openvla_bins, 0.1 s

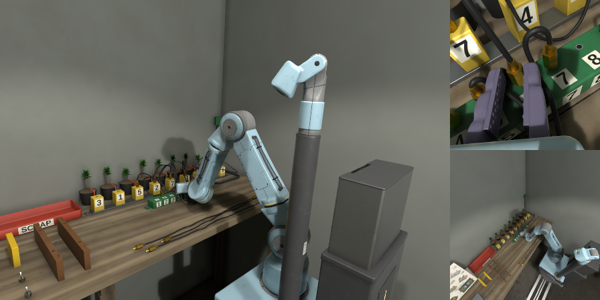R -162 164 1263, -34 0 94, 94 -3 34, 19. Base. Camera 510, 5 -97 -23

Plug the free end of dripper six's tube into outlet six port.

128 122 127 128 128 128 70 128 128 128
